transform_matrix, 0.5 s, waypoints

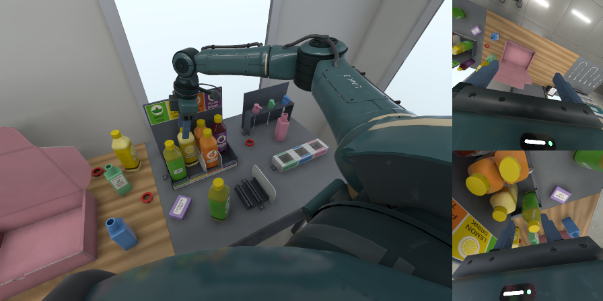R 558 -217 238, 6 21 -98, -96 27 0, 52. L 381 338 664, 0 0 -100, 0 100 0, 110. Base. Head -36 46. Camera 94 -48 626, 56 -41 -72, -59 -81 0
right matrix: -0.265 -0.962 0.060 0.558 -0.940 0.272 0.207 -0.217 -0.216 -0.001 -0.976 0.238; gripper: 0.052
left matrix: -1.000 -0.001 0.001 0.381 -0.001 1.000 0.000 0.338 -0.001 0.000 -1.000 0.664; gripper: 0.110
base: 0.000 0.000 0.000
head: -0.633 0.800

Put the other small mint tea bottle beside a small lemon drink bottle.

right matrix: 0.316 -0.946 -0.071 0.562 -0.924 -0.323 0.205 -0.188 -0.216 0.001 -0.976 0.232
left matrix: -1.000 0.000 0.001 0.382 0.000 1.000 0.000 0.337 -0.001 0.000 -1.000 0.664
